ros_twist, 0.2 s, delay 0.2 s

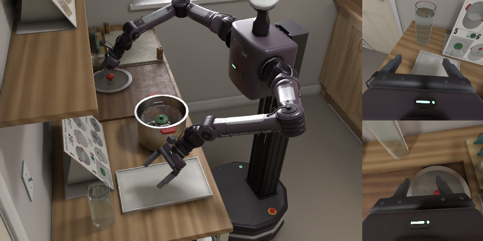R 665 -495 105, 62 -13 -78, -20 -98 1, 70. L 654 321 148, 83 9 -55, 11 -99 0, 110. Base. Camera 944 1296 1263, -29 -71 -64, -93 37 1

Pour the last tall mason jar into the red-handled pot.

right_twist: {linear: {x: -0.096, y: -0.062, z: -0.023}, angular: {x: 0.06, y: 0.37, z: 0.05}}
right_gripper: {position: 0.070}
left_twist: {linear: {x: 0.190, y: 0.034, z: -0.009}, angular: {x: 0.03, y: -0.36, z: -0.06}}
left_gripper: {position: 0.110}
cmd_vel: {linear: {x: 0.000, y: 0.000}, angular: {z: 0.00}}
